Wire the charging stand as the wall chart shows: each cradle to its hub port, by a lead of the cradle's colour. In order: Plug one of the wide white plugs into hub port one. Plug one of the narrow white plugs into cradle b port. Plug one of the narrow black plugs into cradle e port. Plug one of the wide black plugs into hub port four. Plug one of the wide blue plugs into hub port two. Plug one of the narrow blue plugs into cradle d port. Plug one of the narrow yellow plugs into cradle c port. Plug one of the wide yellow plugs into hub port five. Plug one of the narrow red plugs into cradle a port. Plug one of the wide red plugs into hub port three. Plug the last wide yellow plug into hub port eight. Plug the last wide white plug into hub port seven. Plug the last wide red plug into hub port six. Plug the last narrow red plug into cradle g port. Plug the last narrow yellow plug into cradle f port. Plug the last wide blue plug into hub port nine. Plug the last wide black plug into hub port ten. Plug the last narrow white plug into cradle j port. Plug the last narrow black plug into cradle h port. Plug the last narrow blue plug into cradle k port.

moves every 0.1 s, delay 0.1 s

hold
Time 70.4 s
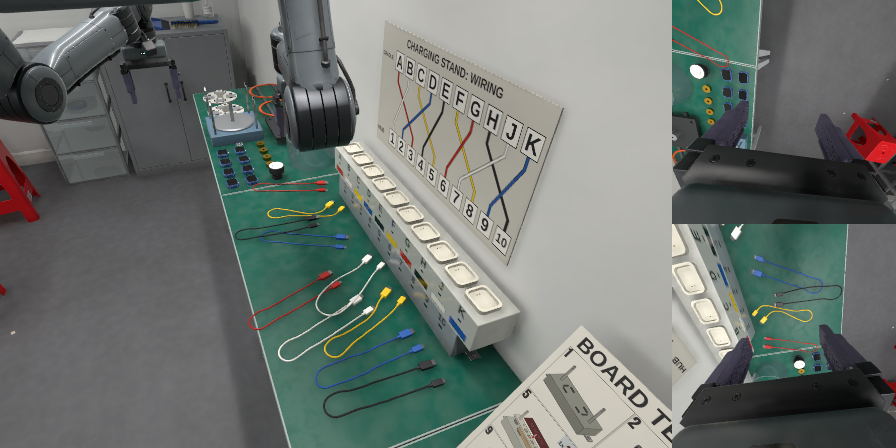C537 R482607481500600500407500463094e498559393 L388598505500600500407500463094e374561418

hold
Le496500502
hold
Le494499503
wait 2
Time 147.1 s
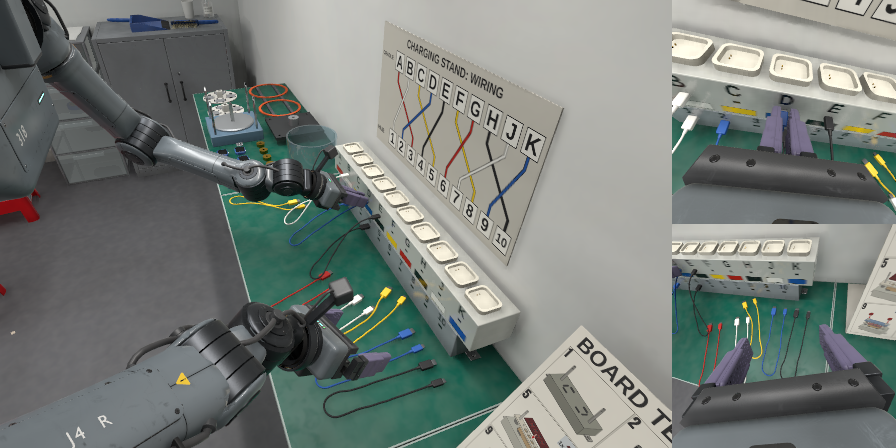C537 R514630349557564551566500425094e450546251 L521648468581549532536500407011e390610471

hold
L505497502
L501497501
L498497500
L497497499
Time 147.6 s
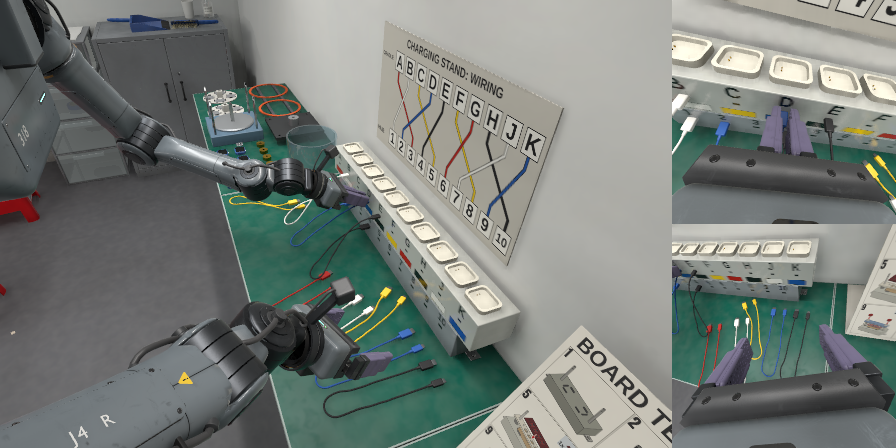C537 R515629349557564551566500425094e450546251 L521647468582549532536500407012e390610471

hold
L497499499
hold
hold
L497500499500500500518
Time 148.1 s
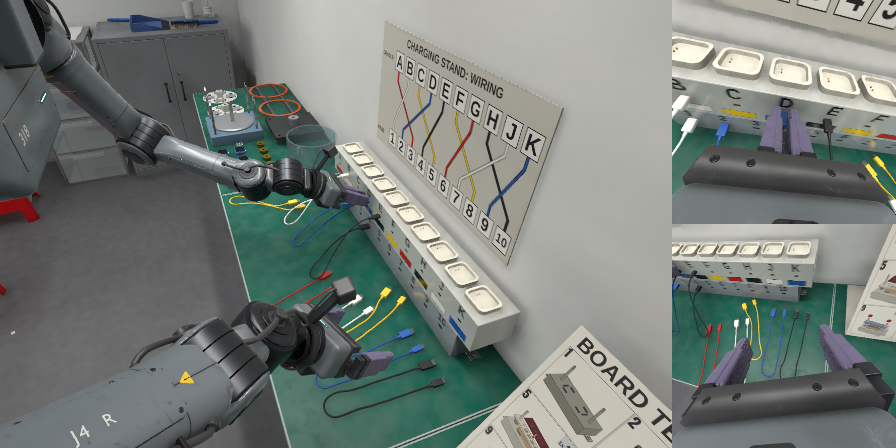C537 R515629349557564551566500425094e450546251 L521647468582547532536500407011e390610471

hold
hold
hold
hold
hold
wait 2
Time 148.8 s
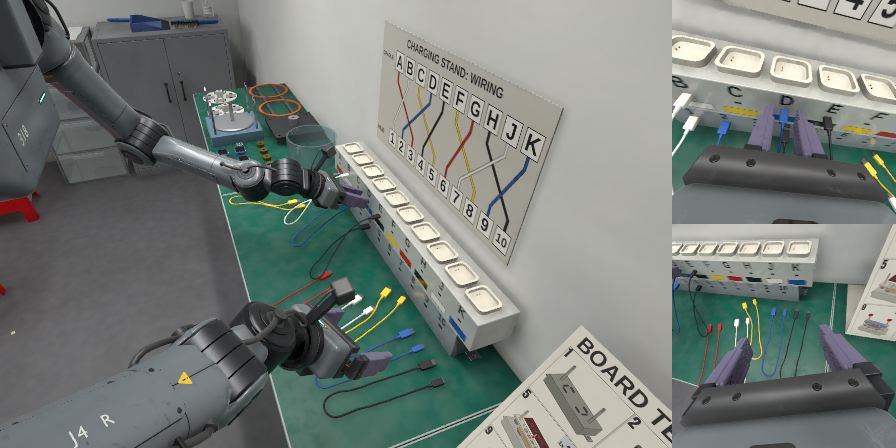C537 R515629349557564551566500425094e450546251 L520647468582548532536500407029e389610471

hold
L488491495
L474482492
L463484497500500501500
L458489506499500503500e465500516
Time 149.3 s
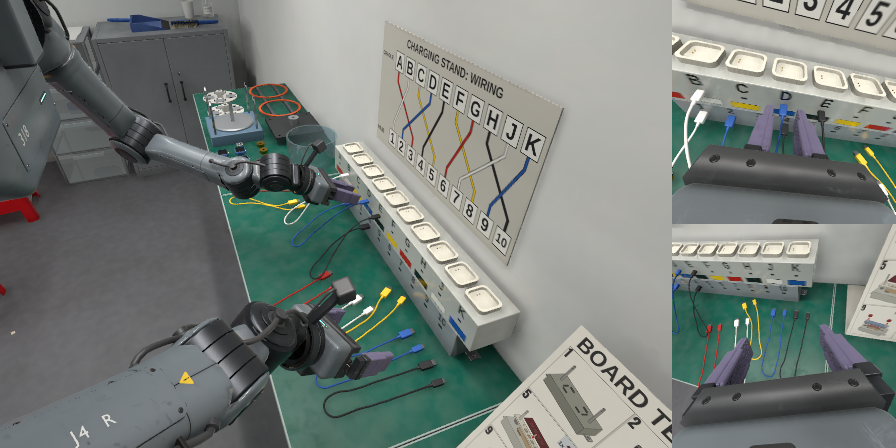C537 R515629349557564551566500425094e450546251 L513642466582548532536500407029e385610474

L455494515499500504500
L452499522499500504500
L451502525498500505500
L451503525498500505500
L452502524498500505500
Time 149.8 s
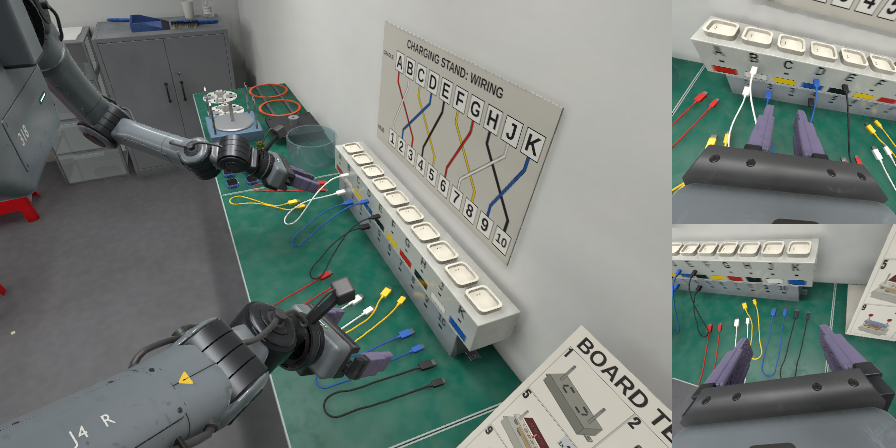C537 R515629349557564551567500425094e450546251 L486640475578555530536500407029e362606486

L452502524498500505500
L452503524499500504500e459468523
L454504523499500504500e463464523
L461505519498500504500e472464521
L470504515499500503500
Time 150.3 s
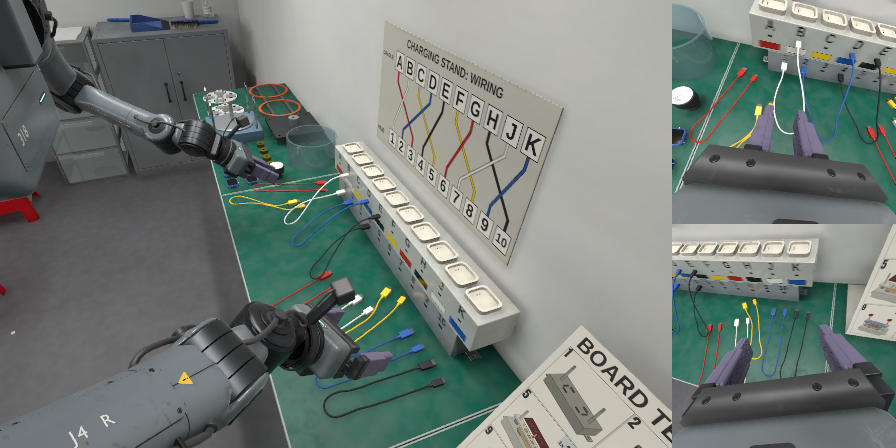C537 R515629349557564551566500425094e450546251 L460641487573562528536500407029e338590499

L484503509500500502500
hold
hold
L500500499
hold
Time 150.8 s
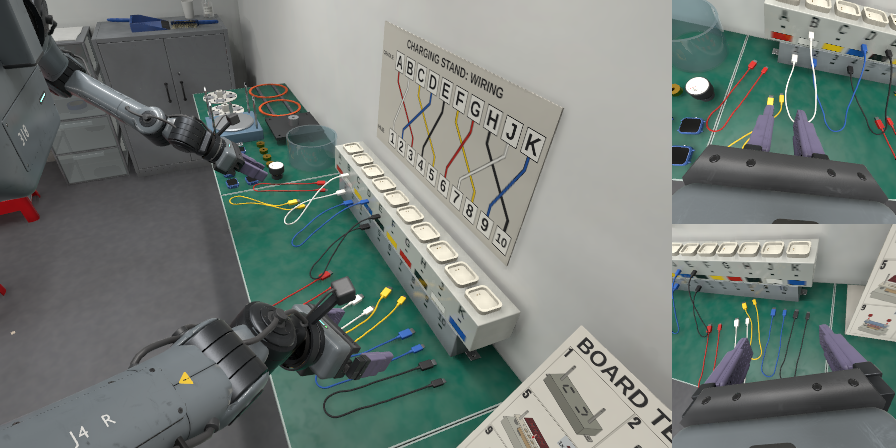C537 R515629349557564551566500425094e450546251 L454642490572564528536500407029e333581504

L502501501500500500476
L513503507500498500500
L524504513500497500500
L531506517499496500500
L532509518499496500500
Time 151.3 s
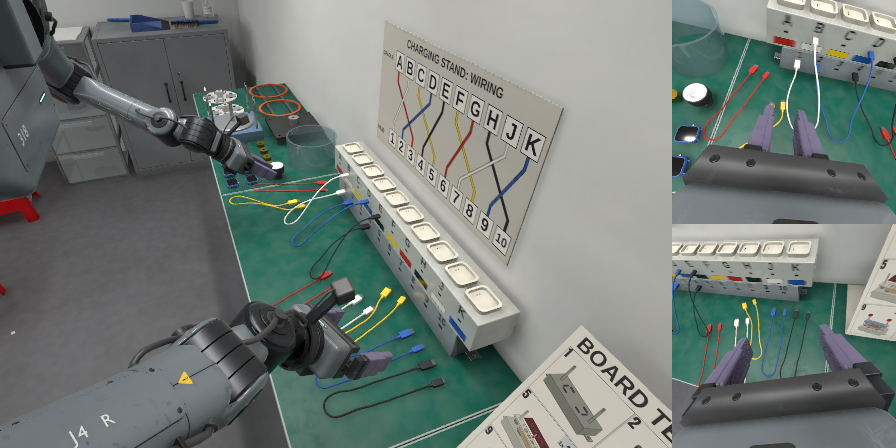C537 R515629349557564551566500425094e450546251 L461644494571564530539500408029e336585502

L526517514500497501500
L519524509500498501500
L512528505500498500500
L507530503
L506531502500499500500
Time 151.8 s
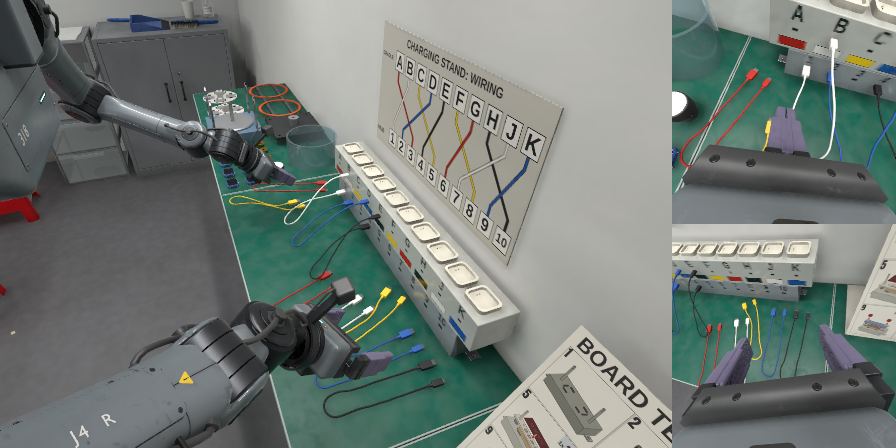C537 R515629349557564551566500425094e450546251 L472656500569565533544500410001e348596497

L506530502500498500500
L506527502e510513486
L505523501
L505515496
L505505492500499500518
